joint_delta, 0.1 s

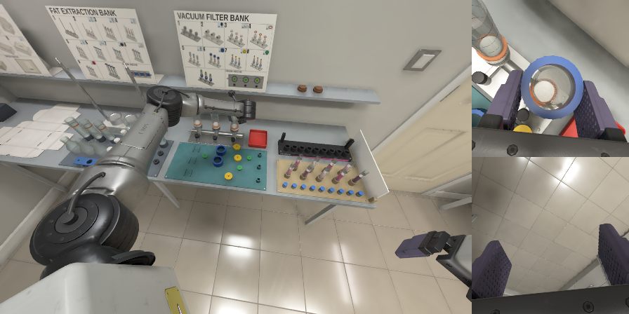R joints 105 37 -86 109 106 -98 74, 464 -138 1199, 0 0 -100, 0 -100 0, 94. L joints 83 59 -104 75 45 -80 -71, 577 609 962, 12 71 -69, 99 -17 0, 56. Torso joints 375. Head 55 54. Camera 201 60 1514, 33 48 -81, 82 -57 0

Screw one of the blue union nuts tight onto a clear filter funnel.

L496498500497499503503490
